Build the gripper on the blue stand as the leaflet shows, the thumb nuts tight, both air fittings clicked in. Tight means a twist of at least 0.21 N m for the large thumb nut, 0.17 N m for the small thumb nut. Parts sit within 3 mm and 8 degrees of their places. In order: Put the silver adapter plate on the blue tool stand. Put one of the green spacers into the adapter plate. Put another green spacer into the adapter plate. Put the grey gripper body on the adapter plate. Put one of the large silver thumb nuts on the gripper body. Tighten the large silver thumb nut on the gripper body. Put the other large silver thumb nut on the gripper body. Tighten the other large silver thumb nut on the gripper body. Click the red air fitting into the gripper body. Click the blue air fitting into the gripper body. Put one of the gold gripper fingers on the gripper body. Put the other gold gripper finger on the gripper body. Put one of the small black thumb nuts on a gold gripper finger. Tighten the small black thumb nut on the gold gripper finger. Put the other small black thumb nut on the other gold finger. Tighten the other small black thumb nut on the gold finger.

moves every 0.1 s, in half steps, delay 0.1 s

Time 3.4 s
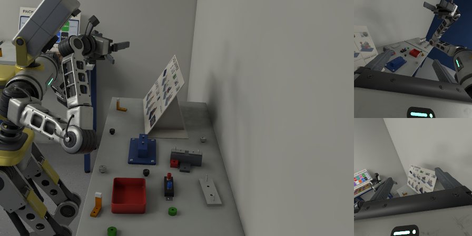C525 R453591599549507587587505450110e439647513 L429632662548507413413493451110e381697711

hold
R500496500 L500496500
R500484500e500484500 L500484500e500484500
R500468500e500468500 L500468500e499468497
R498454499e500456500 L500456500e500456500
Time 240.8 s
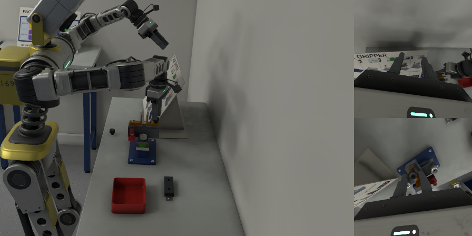C525 R494667606500600500480500402031e474601537 L499611666575564485481500402045e407606716

R500500500500390500500
R500500500500390500500
R500500500500390500500
R500500500500390500500e500500500
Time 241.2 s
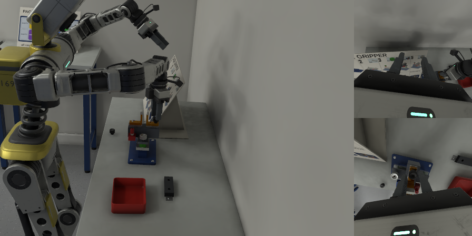C525 R494667606500600499565500424031e474604537 L499611666575564485481500402045e407606716

R500500500500390500500
R500500500500388500500
R500500500500388500500
R500500500500390500500
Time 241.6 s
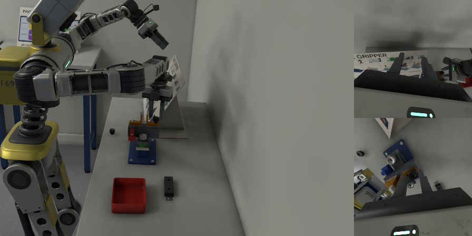C525 R494667606500600499600500495031e474605537 L499611666575564485481500402045e407606716

R500500500500390500500
R500500500500390500500
R500500500500390500500
R500500500500390500500
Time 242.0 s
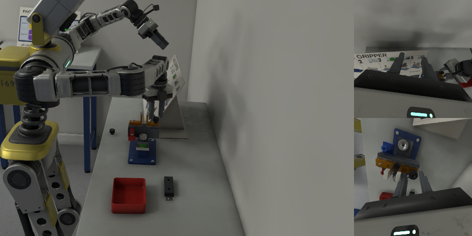C525 R494667606500600500579500561031e474606537 L499611666575564485481500402045e407606716

R500500500500390500500
R500502500500390500496
R500508500500390500500
R500512500500390500500
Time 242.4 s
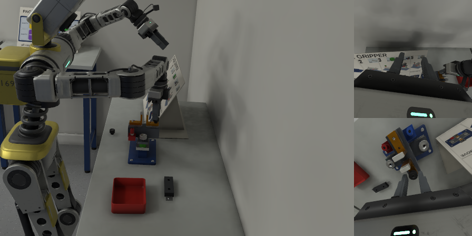C525 R494668606500600500500500600027e474608536 L499611666575564485481500402045e407606716

R500512500500390500500
R500508500498390499500
R500504500498390499500
R499500502500414500500
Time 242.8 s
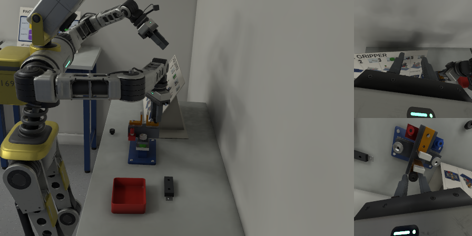C525 R494669606500600500435500576027e475610536 L499611666575564485481500402045e407606716

R500500500500456500500
hold
hold
hold
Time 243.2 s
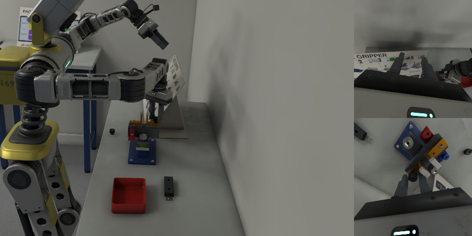C525 R494669606500600500416500554027e475610536 L499611666575564485481500402045e407606716

R500500500500500500473
hold
hold
hold
R500500500500526500500
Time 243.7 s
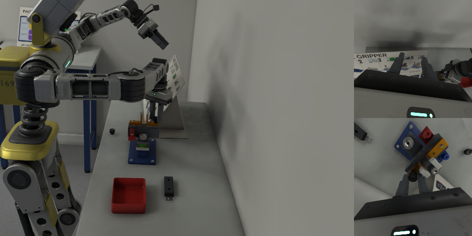C525 R494669606500600500416500554022e475610536 L499611666575564485481500402045e407606716

R500500500500568500500
R500500500500598500500
R500500500500608500500
R500500500500610500500e499488502
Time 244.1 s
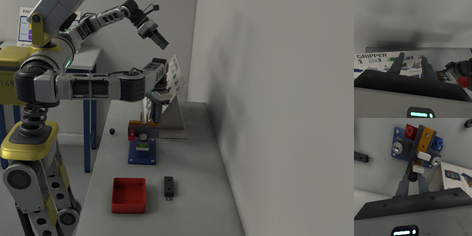C525 R494670606500600500463500593022e475610536 L499611666575564485481500402045e407606716

R500500500500610500500
R500500500500610500500
R500500500500610500500
R500500500502612501500
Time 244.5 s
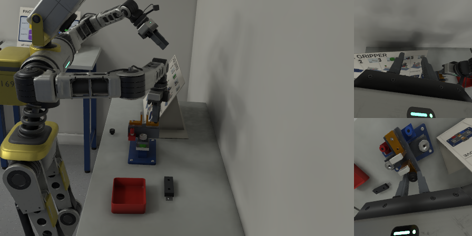C525 R494670606500600499532500595022e474608537 L499611666575564485481500402045e407607716

R500500500500612500500
R501500498500610500500
R501500498500610500500
R501500498500610500500
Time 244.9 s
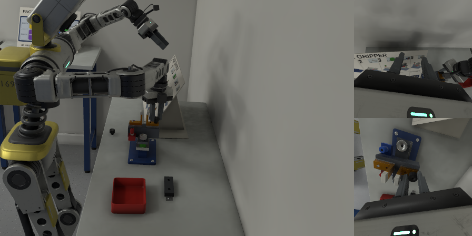C525 R494670606500600500591500542022e474608537 L499611666575564485481500402045e407607716

R499500497500610500500
R498500499500610500500
R498500499500610500500
R498500499500610500500
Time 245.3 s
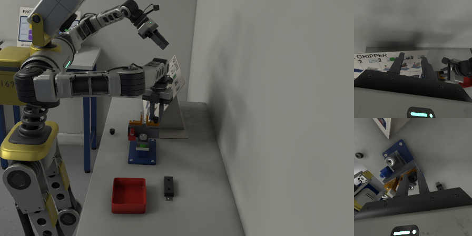C525 R494670606500600500593500463022e474607537 L499611666575564485481500402045e407607716

R498500499500610500500
R498500499500610500500
R498500499500610500500
R497500501500610500500
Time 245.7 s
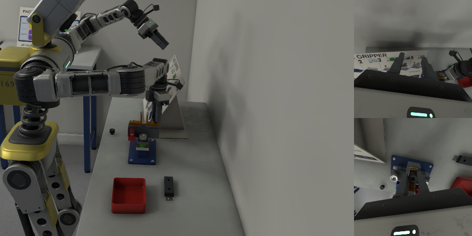C525 R494670606500600500538500407022e474606537 L499611666575564485481500402045e407607716

R497500501500610500500e498486503
R497500501500610500500
R499500502500610500500
R499500502499610502500
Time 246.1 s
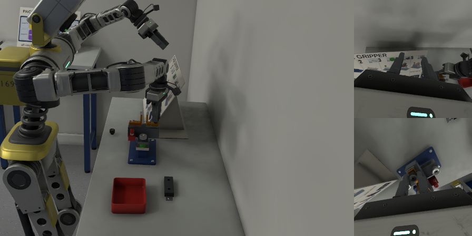C525 R494670605501600500459500409022e474603537 L499611666575564485481500402045e407606716

R499500502499610502500
R499500502500612500500
R499500502500612500500
R499500502500586500500
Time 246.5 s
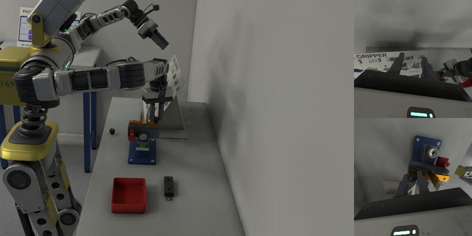C525 R494670605500600500405500468022e473601538 L499611666575564485481500402045e407607716

R499500502500542500500
hold
hold
R499500502500500500510
